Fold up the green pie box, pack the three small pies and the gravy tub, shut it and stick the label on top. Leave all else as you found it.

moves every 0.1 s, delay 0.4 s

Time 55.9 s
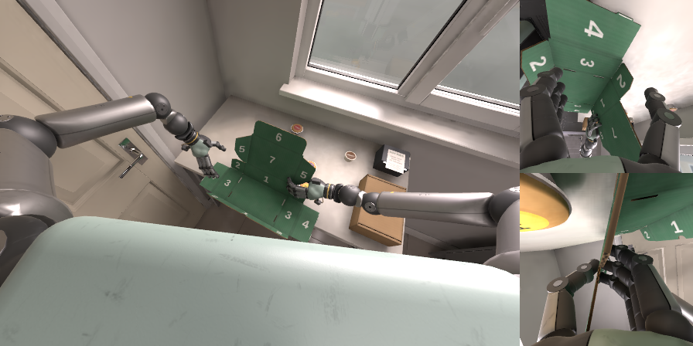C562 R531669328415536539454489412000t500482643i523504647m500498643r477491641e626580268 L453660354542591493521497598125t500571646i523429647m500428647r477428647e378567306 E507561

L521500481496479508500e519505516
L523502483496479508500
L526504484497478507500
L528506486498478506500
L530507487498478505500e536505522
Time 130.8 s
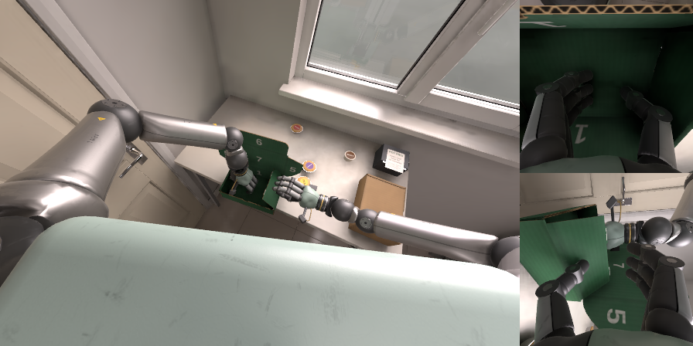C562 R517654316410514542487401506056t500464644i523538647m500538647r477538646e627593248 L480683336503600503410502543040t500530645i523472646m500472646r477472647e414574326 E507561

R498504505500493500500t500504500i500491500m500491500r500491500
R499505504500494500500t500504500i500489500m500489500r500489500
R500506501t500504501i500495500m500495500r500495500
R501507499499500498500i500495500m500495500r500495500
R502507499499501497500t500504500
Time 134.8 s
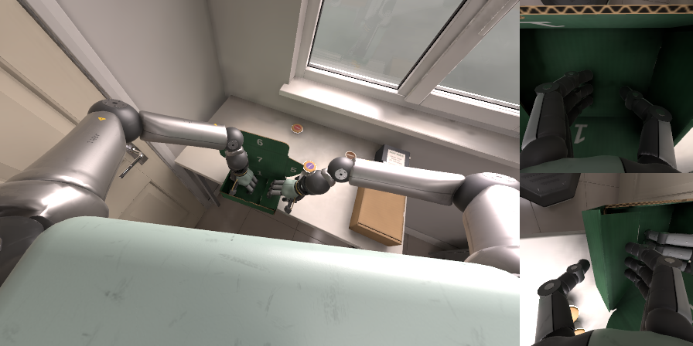C562 R519674317457589516417454532053t500465645i523536647m500535647r477536647e616585279 L480683336503600503410502543039t500529645i523472646m500472646r477472647e415574326 E507561

R496508501495500486500t500505500i500500499r500501500
R493507503494500483500t500505500r500499500
R492506505493500482500t500503499i500498499m500499500e451495540 L498509497
R492506506493500481500t500505499i500496500m500497500r500496500 L499501498498498497500
R494506506494500482500i500495500m500496500r500495500e445490534 L500491499498496496500
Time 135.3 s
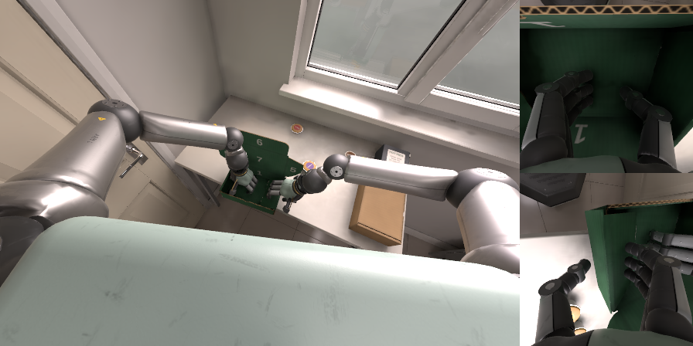C562 R518675317463592514414461533050t500467645i523535647m500535646r477535647e613586282 L480683336503600503410502543040t500530645i523472646m500472646r477472647e415574326 E507561

R496509504495500486500t500504499m500496500e455490525 L500482500499495497500
R497512501497500491500t500504499i500497500m500497500e469495514 L501477501500495498500t500499499
R499509498t500505499i500497500m500497500r500497499 L501484500t500497498
Rt500506499i500497500m500497500r500497499
R501502499500500500500t500507499i500496500m500497500r500496500
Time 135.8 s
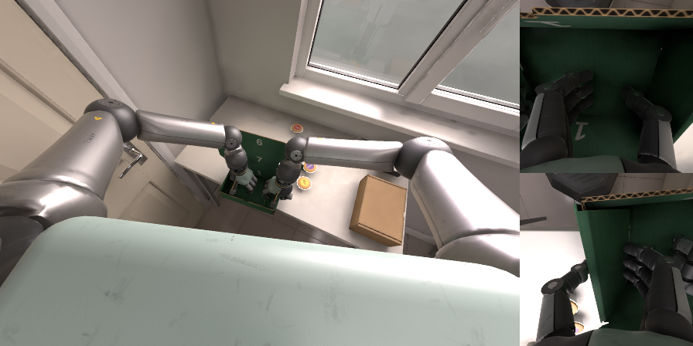C562 R516678318494600502407493536043t500472644i523532646m500533646r477533647e590583300 L480681335506600501408505540043t500532647i523472646m500472646r477472647e414573324 E507561

Rt500507499i500496500m500496500r500496500
Rt500507498i500495499m500495499r500495499 L501500499
R499500499t500508498i500494499m500494499r500495499
Rt500508498i500494499r500494499
Rt500508498i500494499m500495499
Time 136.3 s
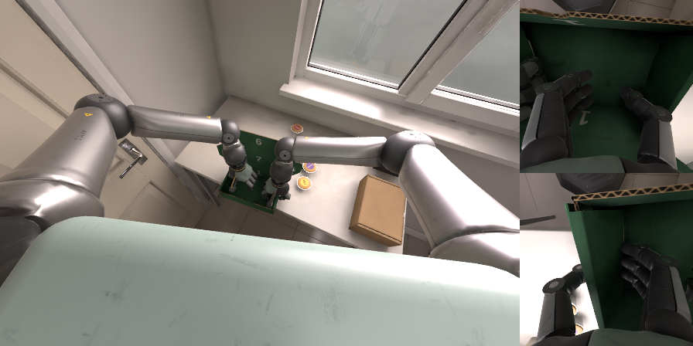C562 R516682319499600500407500536037t500476644i523530646m500530646r477530646e582582304 L481676336507600501407506536040t500530645i523472646m500472646r477472647e411571325 E507561

Rt500508498i500494499m500495499r500495499
Rt500504500i500496500m500497500r500497500
Rt500502500
Rt500500501i500498500r500499501
R502499499t500508497i500493498m500494499r500495499
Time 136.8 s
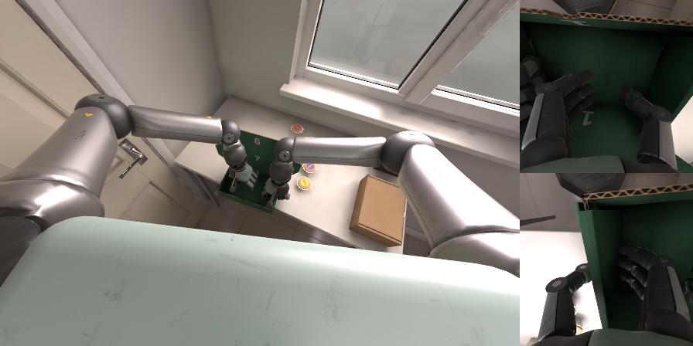C562 R516682319499600500407500536026t500481643i523525646m500525646r477525646e582582304 L481676335507600501407506536040t500530645i523472646m500472646r477472647e412571325 E507561

R506499498t500513495i500491497m500492498r500492498
R506499498t500515495i500490498m500492499r500491498
Rt500515494i500491498m500492498
Rt500515494i500490498m500491498r500491498
Rt500516493i500489497m500490497r500490497
Rt500517493r500489497
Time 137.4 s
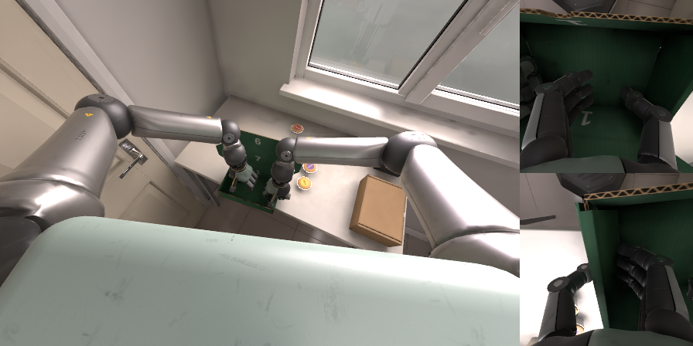C562 R517682319499600500407500536023t500482643i523523646m500523646r477523646e583582304 L481676335507600501407506536040t500530645i523472646m500472646r477472647e412571325 E507561

Rt500518492m500489497
Rt500519492i500489497r500489497
Rt500519491i500488496m500489497r500489497
R501499499501500502500t500519491i500488496m500489497r500489497
R502498498503500507500t500519491i500488496m500489497r500489497
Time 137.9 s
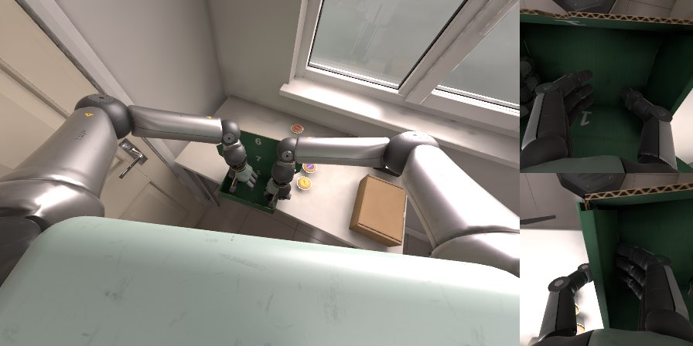C562 R518682319499600500407499536021t500483644i523522646m500522646r477522646e584582304 L481676335507600501407506536040t500530645i523472646m500472646r477472647e412571325 E507561

R503497498504500510500t500519491i500488496m500489496r500489496
R503497498504500511500t500518491i500488496m500488496r500489496
R501497499t500516492i500488496m500488496r500489496
R500499499500500501500t500514493i500488496m500489496r500489497
Rt500515493i500488496m500488496r500488497 L499500499500500499500
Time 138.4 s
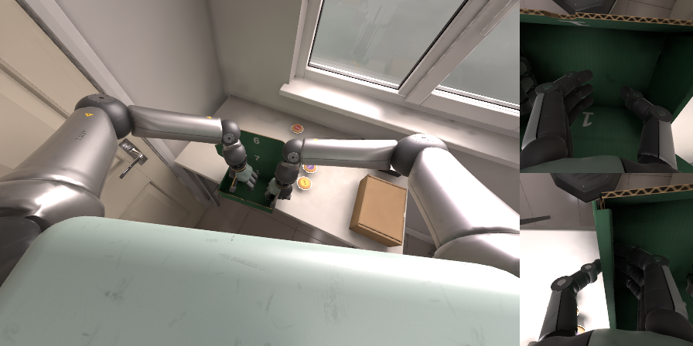C562 R518681318493600503407492536010t500490642i523517645m500517645r477517645e588582302 L481676335507600501407506536040t500530645i523472646m500472646r477472647e412571325 E507561

R499500499500500499500t500516492i500487495m500488496r500488496
R500499499500500499500t500518491i500487495m500487495r500488495 L499499499
hold
Rt500519490i500486494m500487495r500487495
R500502499499500498500
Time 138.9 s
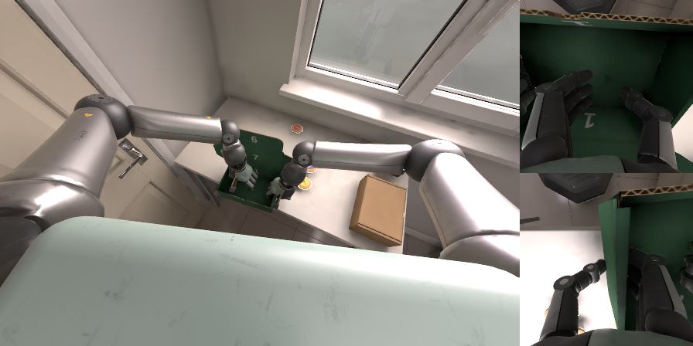C562 R518681318486599505408485536004t500493641i523514645m500514645r477514645e595582298 L481676335507600501407506536040t500530645i523472646m500472646r477472647e411571325 E507561

R499506499498500494500
R498508499497500492500
R498508500497500491500
R498510499497500491500e470500511
R498513499497500491500t500521487i500488496m500488496e468499511
